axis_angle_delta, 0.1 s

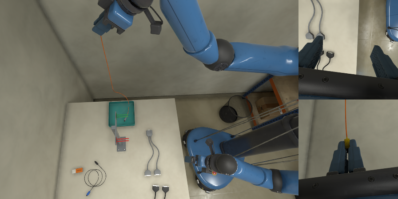R 772 -389 767, 58 -31 -75, 36 93 -10, 9. L 459 0 217, 17 -18 -97, -90 36 -23, 94. Camera 760 -9 1117, -16 -38 -91, -96 26 6

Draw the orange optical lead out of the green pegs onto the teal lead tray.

right gripper: 0.0
